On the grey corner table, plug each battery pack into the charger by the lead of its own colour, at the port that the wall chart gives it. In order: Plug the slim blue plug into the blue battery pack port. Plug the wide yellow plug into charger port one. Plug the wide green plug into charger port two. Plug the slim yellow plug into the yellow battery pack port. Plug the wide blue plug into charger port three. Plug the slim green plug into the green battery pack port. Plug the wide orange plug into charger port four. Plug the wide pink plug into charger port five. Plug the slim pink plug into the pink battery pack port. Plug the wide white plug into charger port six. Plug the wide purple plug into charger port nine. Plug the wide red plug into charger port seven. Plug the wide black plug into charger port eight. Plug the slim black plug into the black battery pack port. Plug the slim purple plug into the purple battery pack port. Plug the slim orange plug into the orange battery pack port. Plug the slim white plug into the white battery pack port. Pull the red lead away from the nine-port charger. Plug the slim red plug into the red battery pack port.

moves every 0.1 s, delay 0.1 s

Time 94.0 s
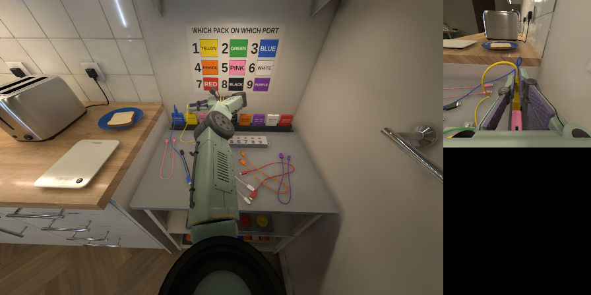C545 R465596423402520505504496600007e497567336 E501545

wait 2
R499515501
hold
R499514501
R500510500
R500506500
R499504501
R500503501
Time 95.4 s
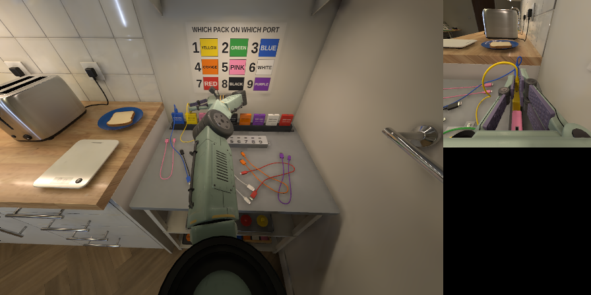C545 R465595422403522504504497600007e496565336 E501545

R498497500
R497497500
R497498500
hold
hold
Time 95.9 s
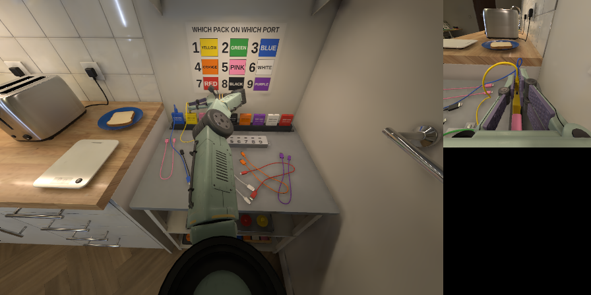C545 R464594422403523503503497600007e496565335 E501545

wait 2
R499501500
R499503500
R500505500
R501507500
R500507500
R500510500
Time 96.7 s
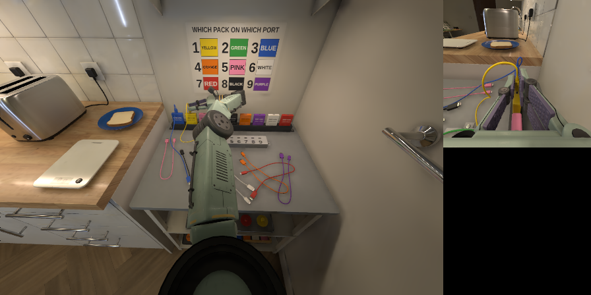C545 R463596422402522503503496600007e496566336 E501545

R500514500
R500516500
R500518501
R500519501e501503500
hold
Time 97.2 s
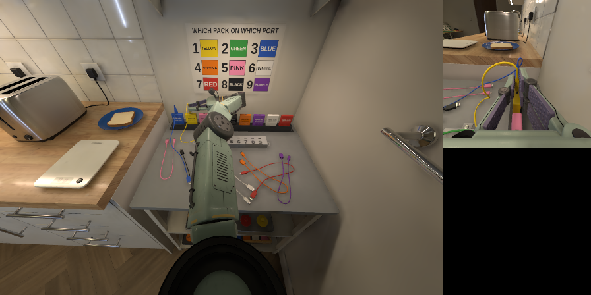C545 R464596423402519504503495600007e496567337 E501545

hold
R498517501498500496500
hold
R498516501
R498515501
R498511501
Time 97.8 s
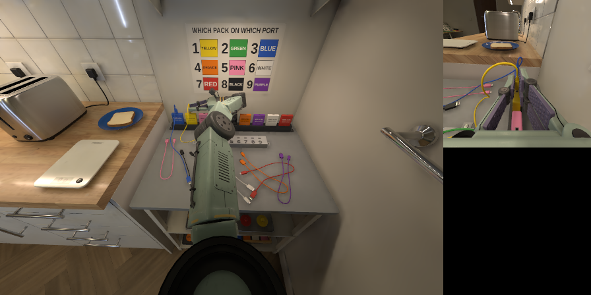C545 R464596423402519504503495600007e497567337 E501545

R498507500
R498505500
R498504500
hold
R498504500
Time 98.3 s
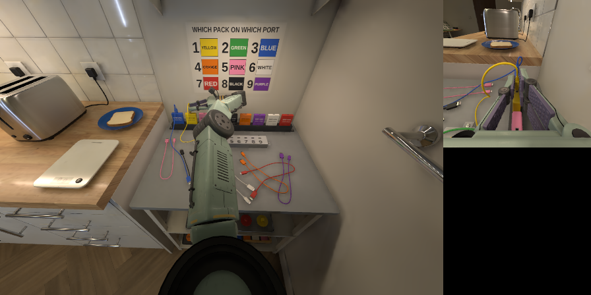C545 R464596422403522504503496600007e496565336 E501545

hold
hold
R499499500
R499495500
hold
hold
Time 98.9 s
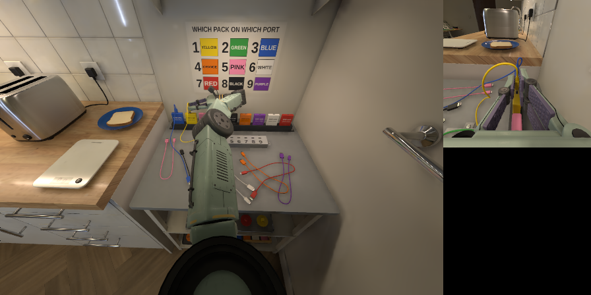C545 R464594422403523504503497600007e496564335 E501545

R500500500
hold
hold
R502500500500500498500
R503501501500501496500
R502502501
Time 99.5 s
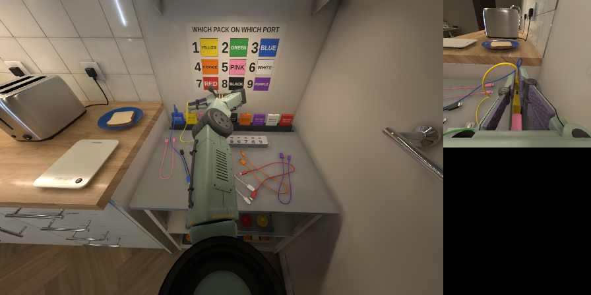C545 R464594422403525504503497600007e495564335 E501545

R500502500
R500502500
hold
hold
R500501499
hold
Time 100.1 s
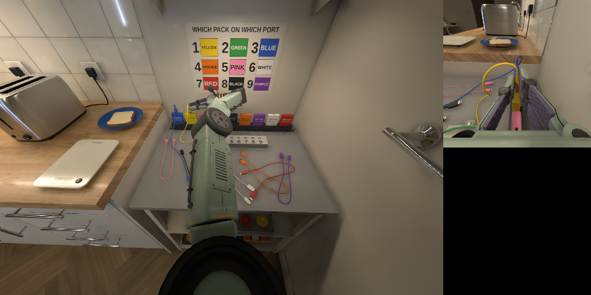C545 R464595422404526504504497600007e495564335 E501545

hold
R499502500
R500503500
R500504500
hold
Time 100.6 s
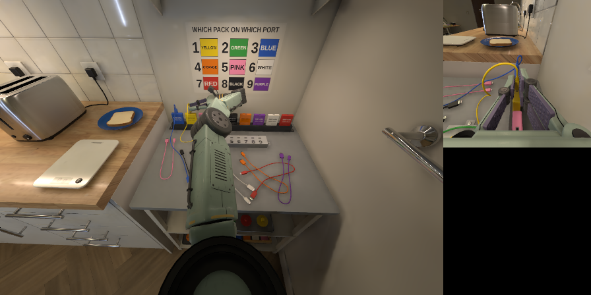C545 R464596422404526504504496600007e495564335 E501545

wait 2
R500503500
R500504500
hold
R501505500
R500505500
hold
R500506500
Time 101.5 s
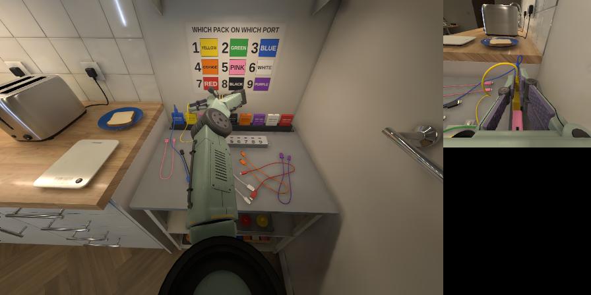C545 R464596422403525505504496600007e495564336 E501545

hold
hold
R500506501
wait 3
R500508500
R500510500
R500511500
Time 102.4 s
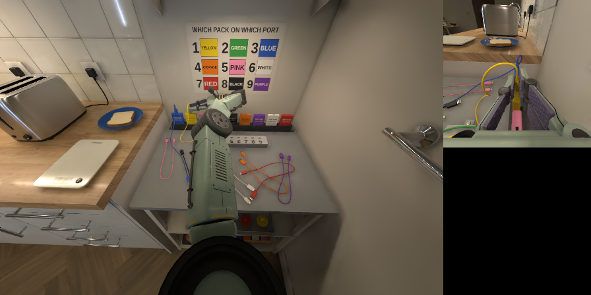C545 R464596422403525505504496600007e495565336 E501545

R500512500
R500513500
R500512500
R500512500
R500513501
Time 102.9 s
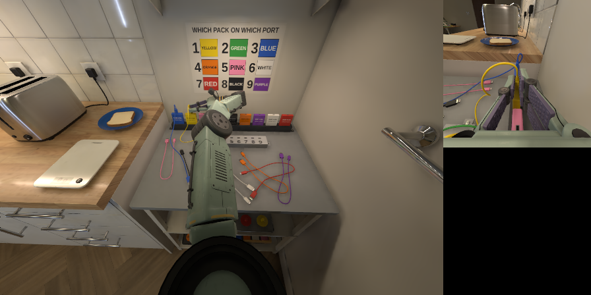C545 R464597422403524505504495600007e495566336 E501545

hold
hold
R500512500
R500511500
R500507500
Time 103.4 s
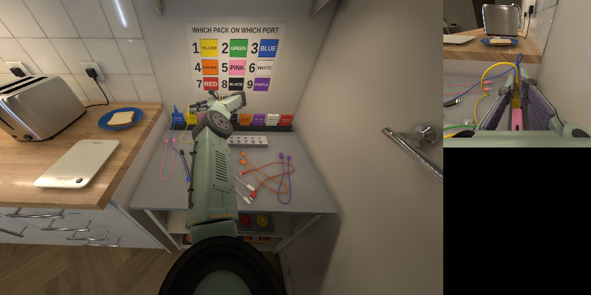C545 R464597423403524505504495600007e495566336 E501545

R500503501
R500501501
R500499500
hold
hold
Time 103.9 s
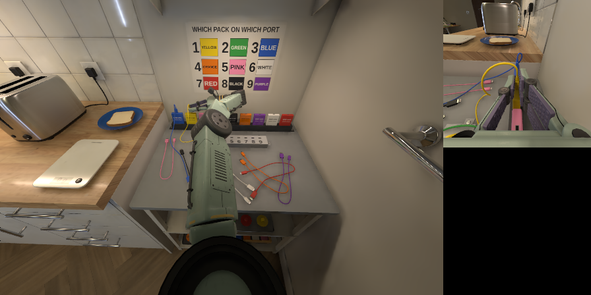C545 R464597422404526504504497600007e495565335 E501545

hold
R500501500
R500502500500500500510
R500502500500500500506
hold
hold
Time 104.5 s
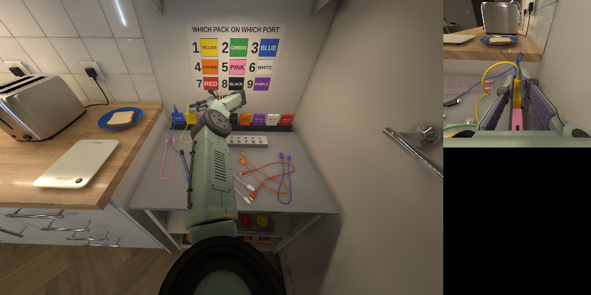C545 R464598422404526504504497600014e494565335 E501545

R500500500
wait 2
R505498500
R510495500
R513491500
R511487499
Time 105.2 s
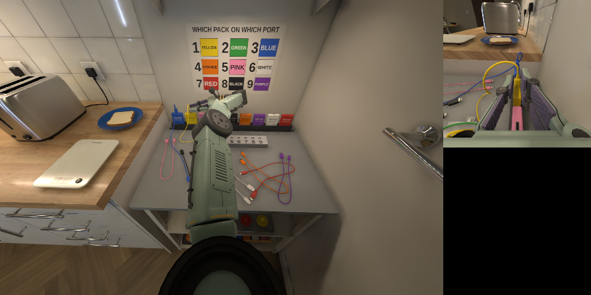C545 R467596422404526504504497600013e497564335 E501545

R508481499
R505476499e505486498
R502476495e498481497
R501479489
R499484479499499498500
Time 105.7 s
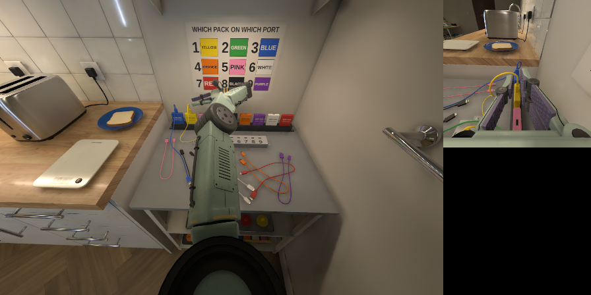C545 R470587421404526504504497600013e497559335 E501545

R498486469499499495510
R498486460496500483500
R498486456493500472500e450457471
R499486453490501465500e448461466
R500490453489502463500e448472464
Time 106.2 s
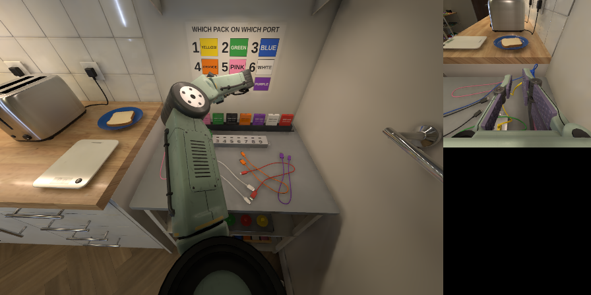C545 R469579403414551503505502600023e473537322 E501545

R500493451489504464500e445482461
R499496448489506466500e445490459
R500499445490509469500e446496456
R500501444490511471500e448503455
R499502443491512475500e451510455
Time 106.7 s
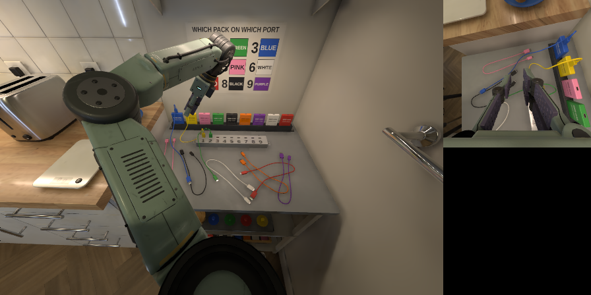C545 R469576376456590498522513597023e445532300 E501545

R499505443492514477500e454517455
R499515445493516479500e456526456
R499526448494517481500e460533458
R499537454495518484500e466536461
R499543460496519487500e473528460
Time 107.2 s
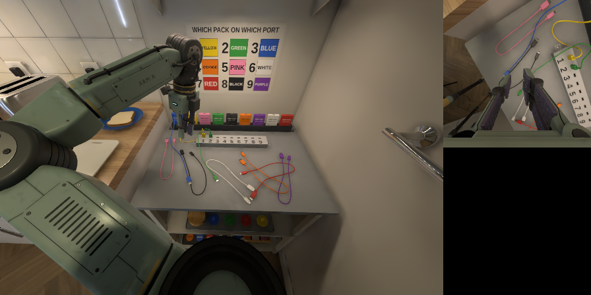C545 R469584349489599495552510585023e424545278 E501545

R500548466497520488500e478529464
R500548471498521490500e481536471
R500544480499519492500e485539481
R500535489500515494500e491530489
R500524496500509497500
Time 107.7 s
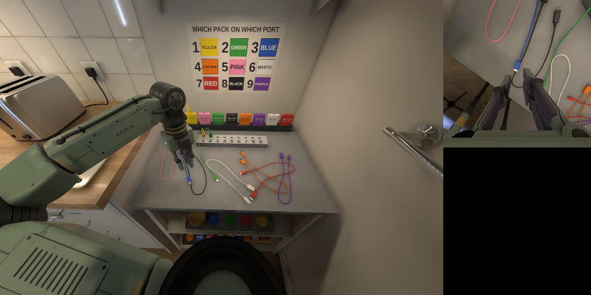C545 R469605334503600493577502563023e416558265 E501545

R500516499500505499500
R500508500
R500504500
hold
hold
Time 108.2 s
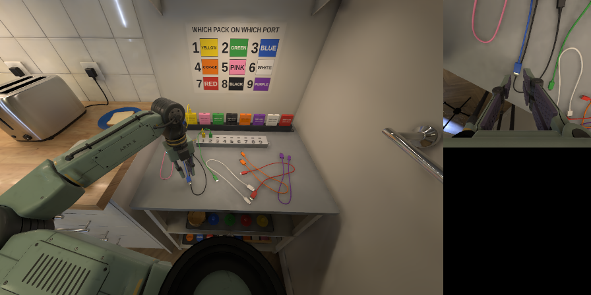C545 R469613333505600493583500556023e414564264 E501545

hold
R497507504499505497500
R495515509499511495500
R493520511499514493500
R494519510499513494500
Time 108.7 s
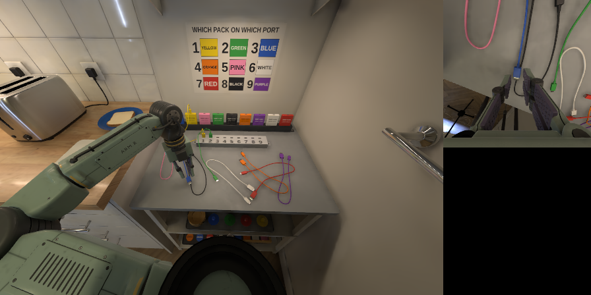C545 R467617336509599491588497548023e414567265 E501545

R496516506499508496500e500512503
R500513503e500504501
R501510500e500504500
R501509499e500505500
R500506500
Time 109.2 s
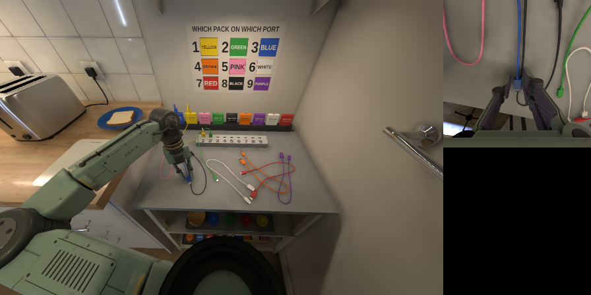C545 R466624338513599489592493539023e414573266 E501545

R500504500
hold
hold
hold
R500502500500500500477
hold
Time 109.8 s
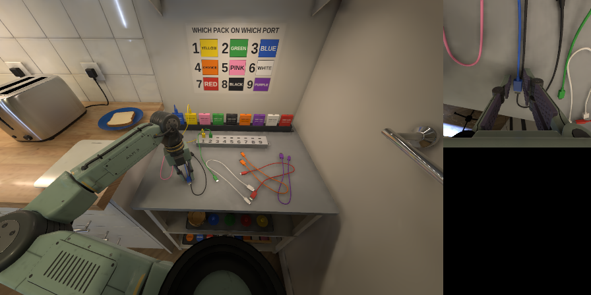C545 R466625338513599490592492539023e414575266 E501545

hold
hold
hold
hold
hold
